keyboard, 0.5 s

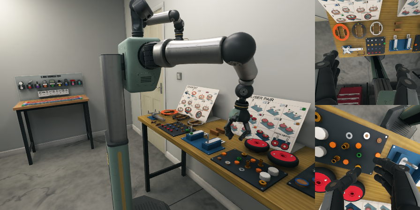R 384 371 790, -6 100 5, -80 -8 60, 28, tips 0 -23 145, 23 21 146, 0 23 147, -23 22 147. L 166 -34 1352, 0 100 0, 36 0 -93, 126, tips 0 76 145, 23 -74 147, 0 -74 147, -23 -74 147. Base. Camera 495, -1 24 97, 100 3 0

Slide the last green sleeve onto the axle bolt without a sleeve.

R> d17 f20 s22 e14
